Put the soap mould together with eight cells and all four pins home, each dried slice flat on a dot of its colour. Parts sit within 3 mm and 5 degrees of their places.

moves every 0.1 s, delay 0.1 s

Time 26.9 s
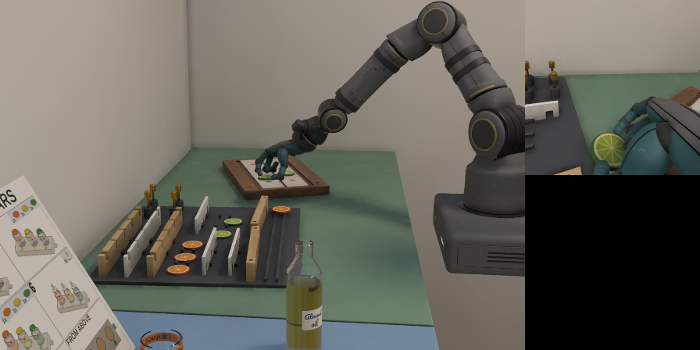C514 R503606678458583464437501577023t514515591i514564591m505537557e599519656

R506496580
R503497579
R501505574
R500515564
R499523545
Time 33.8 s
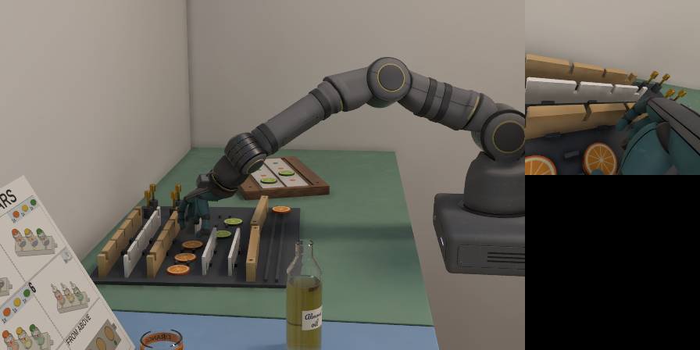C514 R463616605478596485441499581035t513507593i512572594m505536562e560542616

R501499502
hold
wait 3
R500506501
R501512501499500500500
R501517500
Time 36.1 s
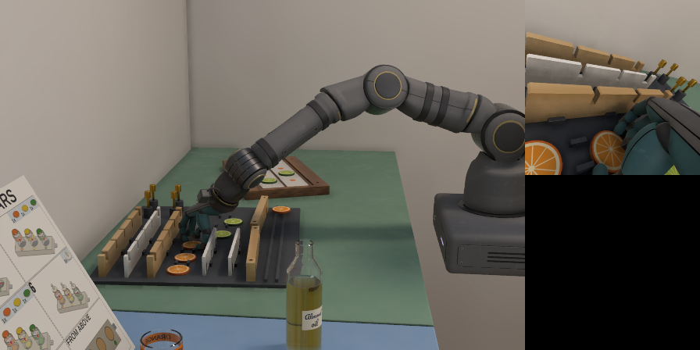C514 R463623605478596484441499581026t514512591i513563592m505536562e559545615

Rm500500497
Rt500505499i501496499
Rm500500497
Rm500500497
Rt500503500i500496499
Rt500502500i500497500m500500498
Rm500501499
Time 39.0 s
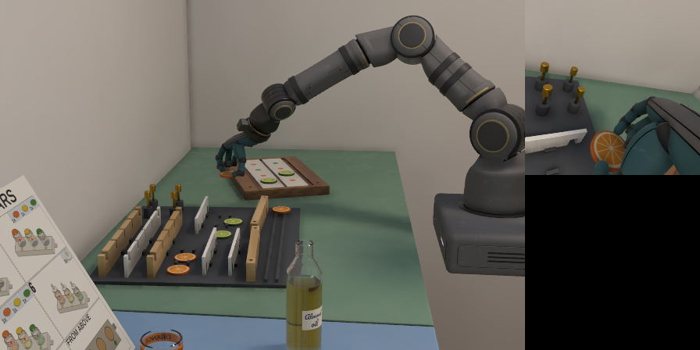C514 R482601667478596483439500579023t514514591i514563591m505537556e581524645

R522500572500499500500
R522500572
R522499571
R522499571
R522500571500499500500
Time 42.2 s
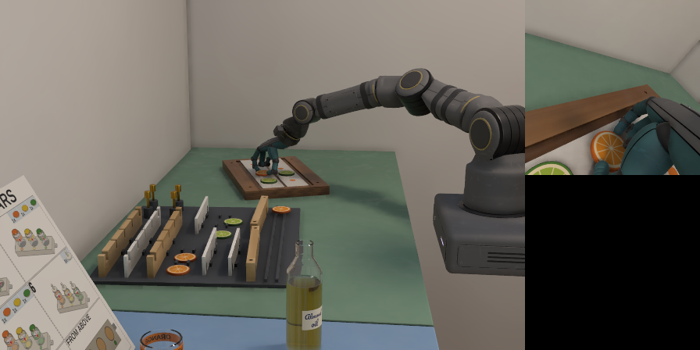C514 R501619730478596483437500578024t513514591i513563592m505537556e590556674

Rt499498500i500503500
Rt499494501i499506501m500500502
Rt499494502i499506502m500499504
Rm500499504
Rt501498501m500500503
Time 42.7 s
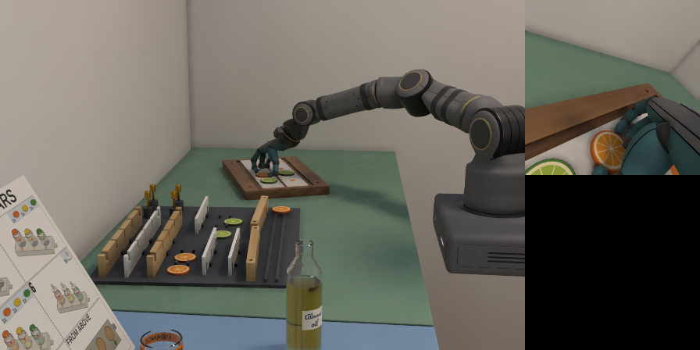C514 R501619730478596483437500578032t513508592i513570593m505537559e590556674

Rm500500502
Rt501499500i500501500
Rm500500501
Rt501499500
hold
Rt501499501
R499498500
R499488499
R498476495t500499500
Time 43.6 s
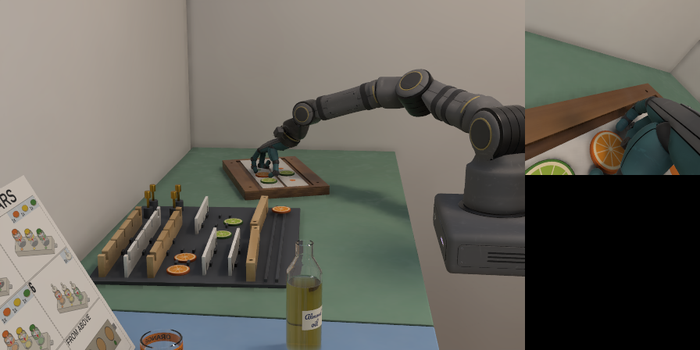C514 R500618730478596483437500578035t515507593i512572593m505537562e590555674

R494466480t498500499
R490463462
R485470445499501501500
R484479434498502503500e502451478
R483488428497502504500e497455473
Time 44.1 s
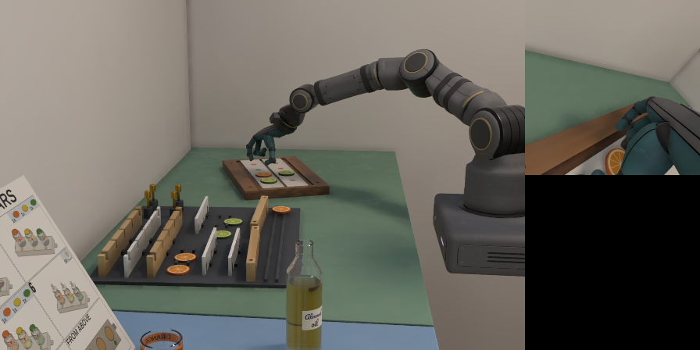C514 R496607716477596482438499578035t513507592i512572593m505537562e591540669

R482494426497502504500e492460468
R481497424497502504500e485464462
R481499424497502504500e481468457
R481499424497502504500e479472453
R481499425497502504500e478476450
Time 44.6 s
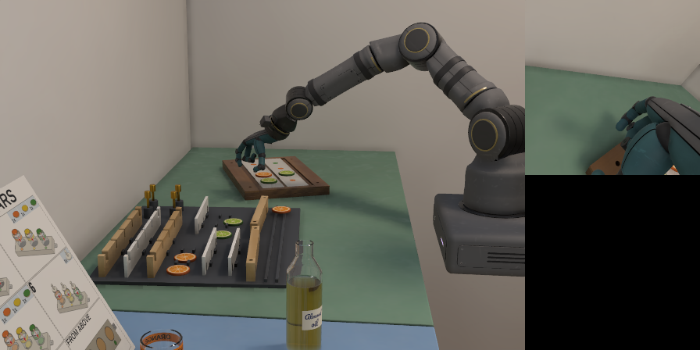C514 R489605687471593480440499580035t513507592i512572593m505537562e586526654

R480499425498502503500e478481447
R480500425498502503500e479485447
R480500425498503503500e481490447
R481500425498503504500e484493450
R481499425498503504500e486497453
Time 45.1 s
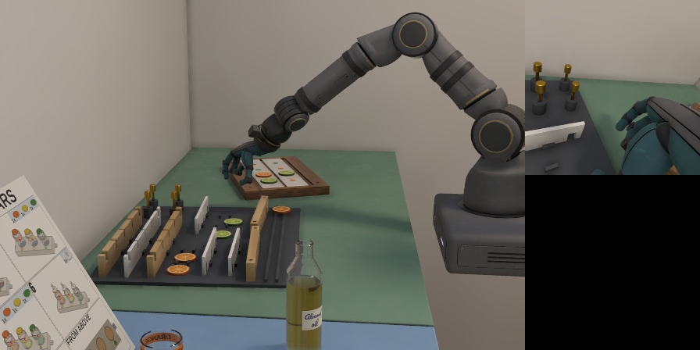C514 R481605658466591478443498582035t513507592i512572593m505537562e578520634

R481500425498502504500e488500457
R480499425498502504500
R480500425498502504500
R480500425497502504500
R481500425497502504500
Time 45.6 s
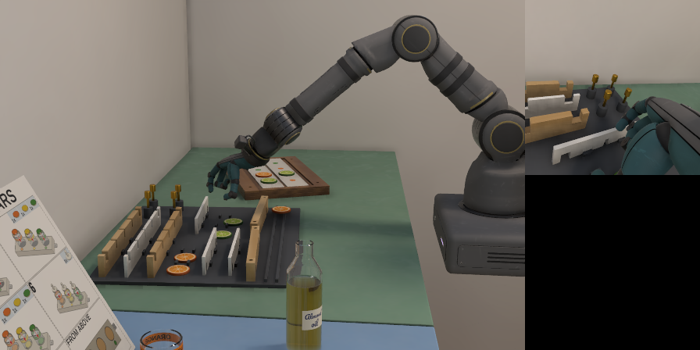C514 R474605628461589477445498584035t513507592i512572593m505537562e574521619

R480499424498502504500
R481500424498502504500
R481501424498502504500
R481501425497502504500
R481503426497503505500
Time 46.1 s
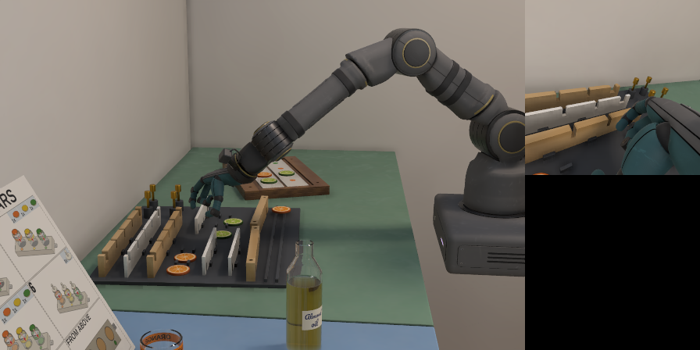C514 R466605599456586475448497585035t513507592i512572593m505537562e569528607

R481506426497503505500e484536470
R482513431
R484520439
R489525459
R494526477
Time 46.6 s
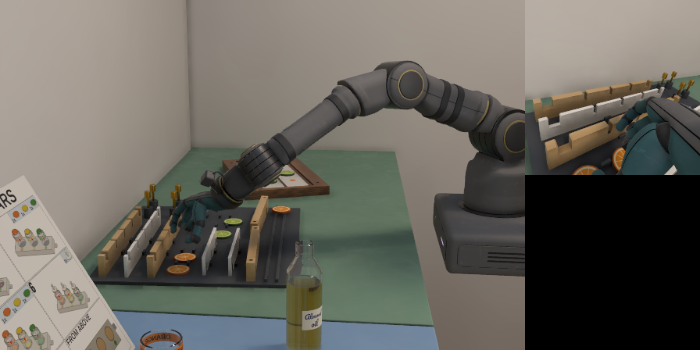C514 R459611573452584475450497587035t513507592i512572593m505537562e563544596

R498519492
hold
hold
hold
hold
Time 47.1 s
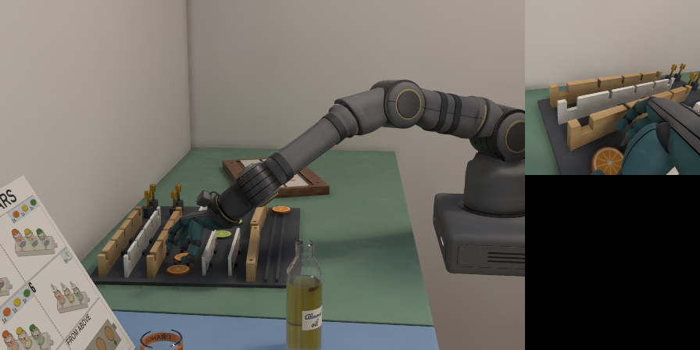C514 R459615571451583474450497587035t513507592i512572593m505537562e562549594

hold
hold
hold
R500499502
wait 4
R500505502498500500500
R500511502497500499500
R500516503497500499500
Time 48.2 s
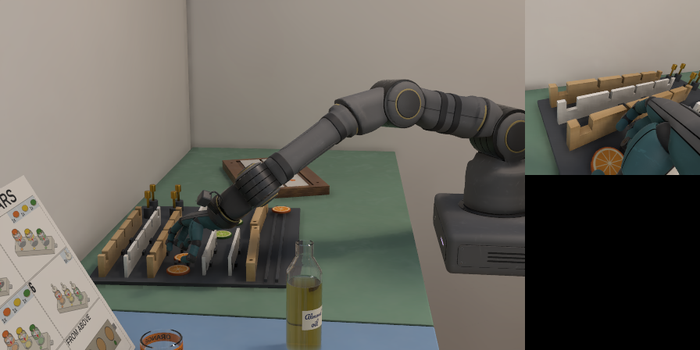C514 R459617571451583473450498587035t513507592i512572593m505537562e562549594

R500517502
R500516502
R501514501
R500509501
R501505501
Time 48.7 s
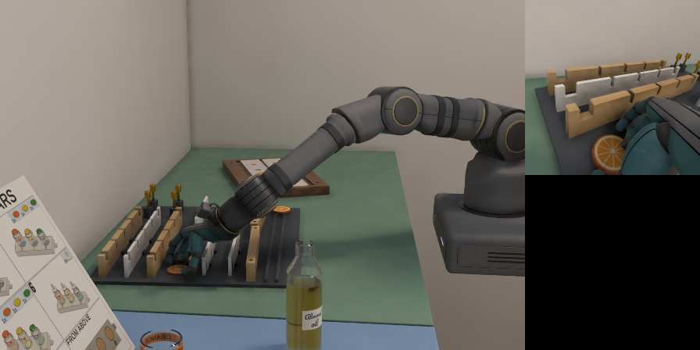C514 R459623571452583472450500587035t513507592i512572593m505537562e561552594

R500502501
Rt500503499i500497498
Rt500506498i500495498
Ri500495499
Rt500504499i501496500
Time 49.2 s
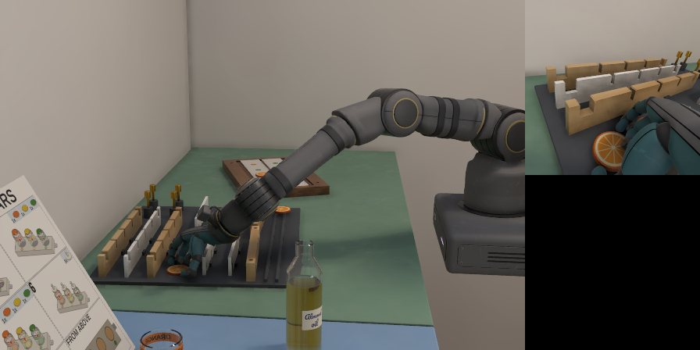C514 R459623571452583472450500587028t513511591i513567591m505537562e561553594

Rt501506500i501495500
Ri501495500
Rt500501500i500499500
Ri500498499
Rt499502499i500496499m500500498
Rm500500497
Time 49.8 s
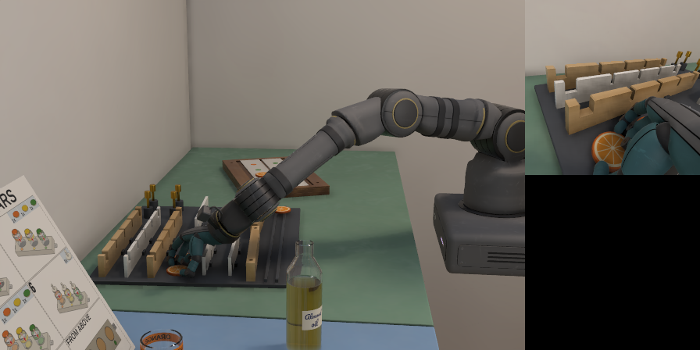C514 R459623571452583472450500587025t513514591i514565591m505537562e561553594

Rt500504499i500496499
Rt500505499i500495499m500500497
Ri501495499
Rm500500497
Rt500503499i500496499
R500499501t500502500i500498500m500500498
R500495501
R500490501m500500501
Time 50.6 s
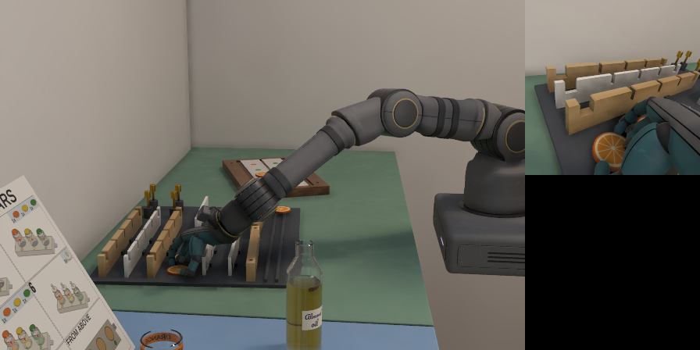C514 R459623571452583472450500587023t513514591i513564591m505537556e561553594

R500483501i500497499
R501476501
R502464504
R503454510
R508455528500501500500
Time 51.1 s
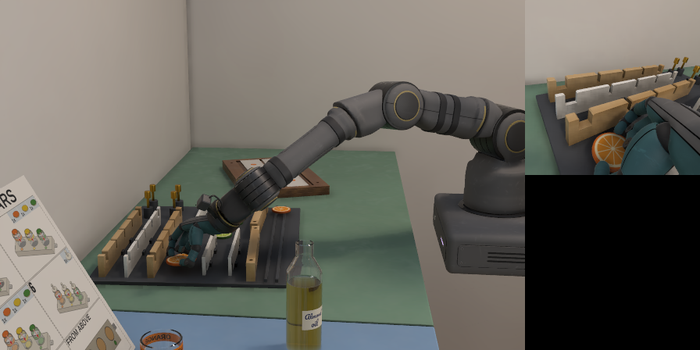C514 R459615572452583472450500587023t513514591i513564591m505537557e562546595

R514465546500503500500
R519478561500507500500e516457526
R522487569500511500500t500503499
R523493572500513500500t501504499i501496499
R523497572500513499500m500500499
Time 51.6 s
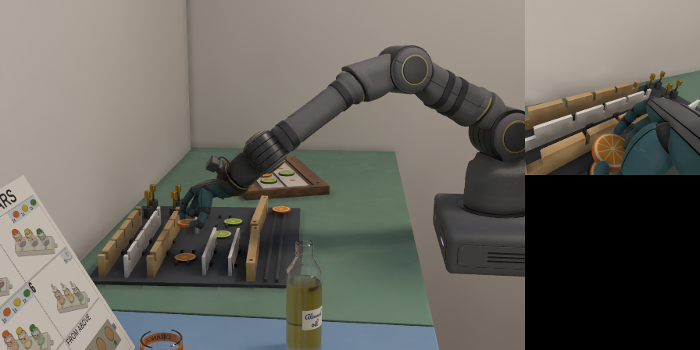C514 R464604590449583476456500590023t513514591i513564591m505537557e568530604

R523498572500512499500t501505499i501495499m500500498
R522499573500512499500t500505499
R522500573500511500500m500500498
R522500573500511500500t500504499i500496499m500501498
R523500573500511500500t500502499i500498499m500501500
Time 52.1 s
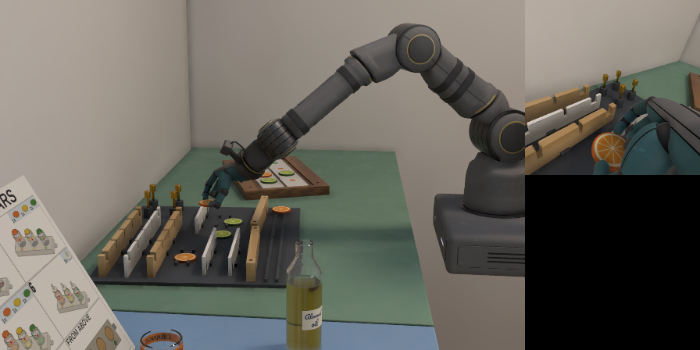C514 R473603618446583484471500596023t514515591i514563591m505537555e573522611

R523500572500511499500m500500501
R523500572500511499500m500499502e507492521
R522499572500510500500m500499502e506493521
R523500572500511500500e505495521
R522499572501510500500
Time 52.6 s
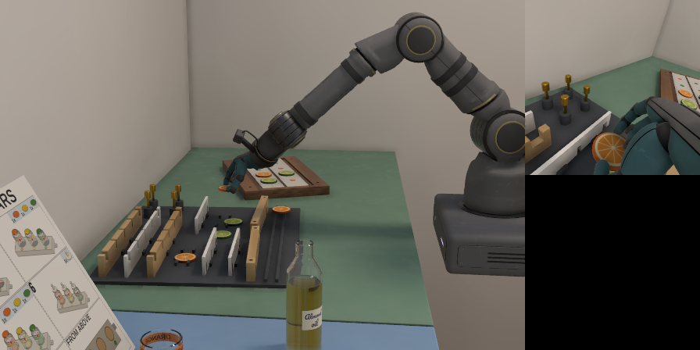C514 R481603647445583491485500599023t514515590i514564591m505537556e576519618

R523500572500511500500
R522500572500511500500
R522500572500511500500
R522500572500510500500
R522499572501510500500
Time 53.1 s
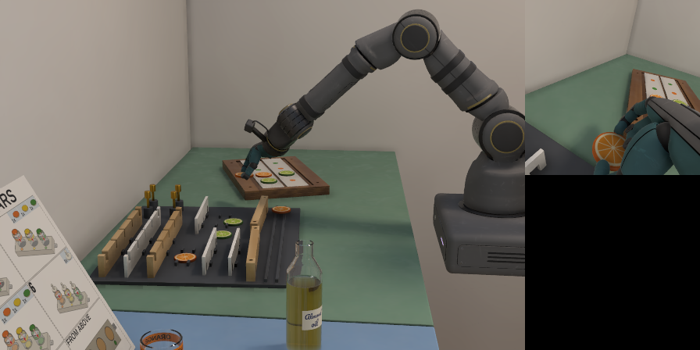C514 R490603675444583499499500600023t514515590i514564591m505537556e576519626

R523499572501510500500
R522499572500511500500
R522500572500511500500
R522499572500511500500
R522500572500511500500e505516538
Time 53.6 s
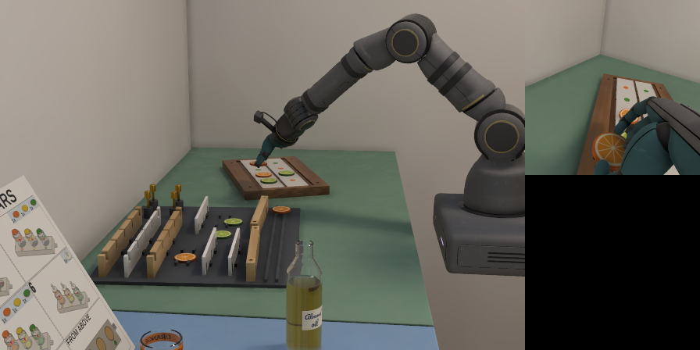C514 R498603703445583507513500599023t514515590i514564591m505537556e576523637

R522500572500512500500e505519540
R522501572500513500500e505523540
R522503570501514500500e503527538
R521507568501513500500e503532536
R520513564501510500500
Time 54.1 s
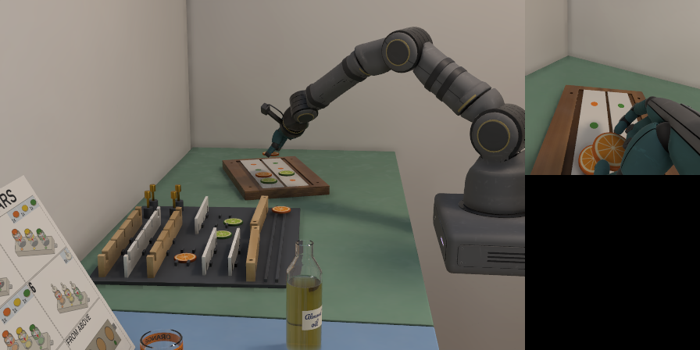C514 R506604731447583516530500596023t514515590i514564591m505537556e578532652

R518519558t499503500i500496500
R514523544i501495499
R509523528t500504499m500501499
R504517513i501495499m500501498
hold
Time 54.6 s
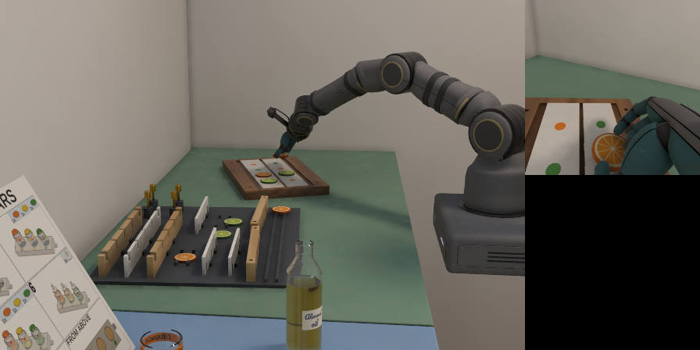C514 R512611750448583520536500593023t513515591i514564592m505537556e579545662

Rt500502499i500497499
Rm500500501
R500500500
Rm500499502
hold
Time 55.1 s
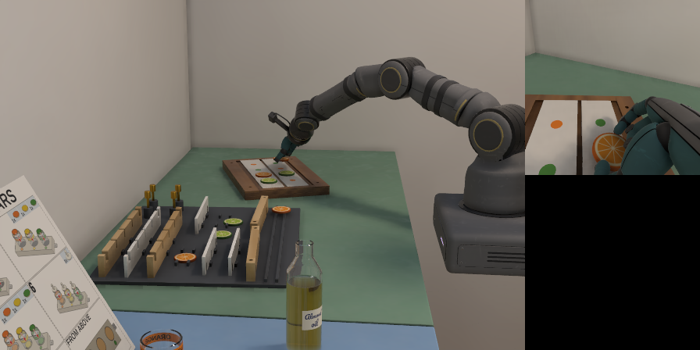C514 R512613750448583520536499593023t513515590i513564592m505537556e578546662

hold
hold
R500500499
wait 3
R499507500
R499513499
R499518499
R499516499t500501500i500498500
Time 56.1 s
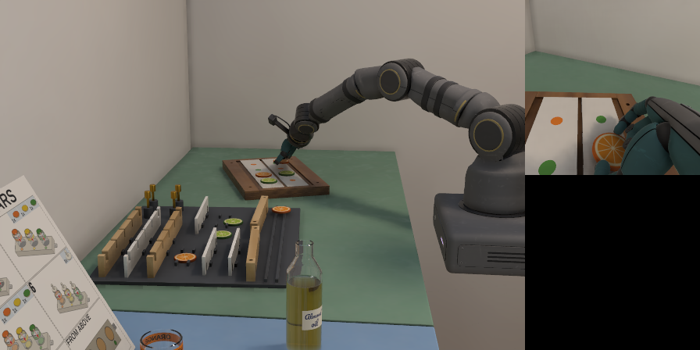C514 R512616750448583520536499593023t513515590i513564592m505537557e577547662

R499511500i500499500
R500506500t500499500i500501500
Rt500498500
Rt499498500i500503500
Rt499497500i500503500
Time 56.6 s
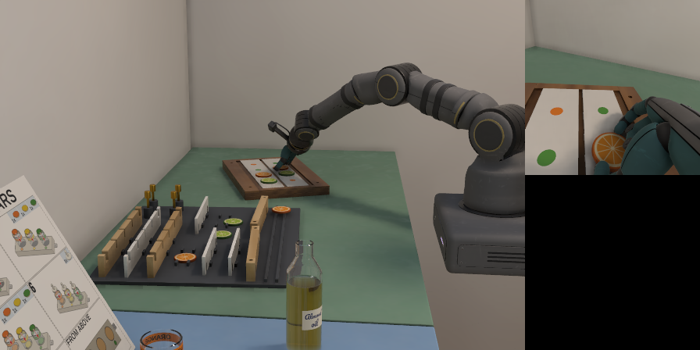C514 R512619750448583521536499593025t513513590i513565592m505537557e577549662

Rt499495502i499506502m500500501
Rt500494502i499505502m500500503
Rm500500504
Rt501496502i500503501m500500504
Rm500500503
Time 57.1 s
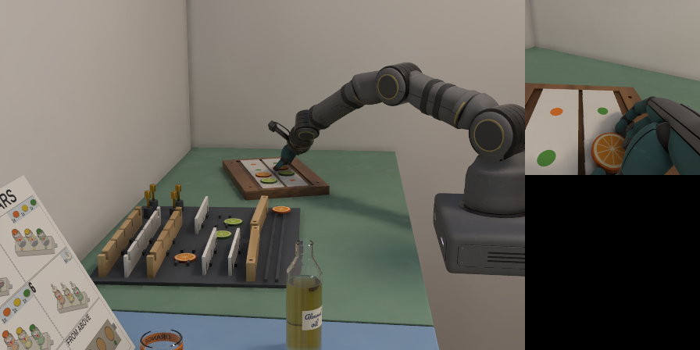C514 R512619750448583521536499593033t513507592i513570594m505536560e577549662

Ri500503500
hold
Rt500498500
hold
Rt499499500
hold
R499499500t499500500i499500501
R499489499
R498478496i499499501
R494467481t499501500i500499500
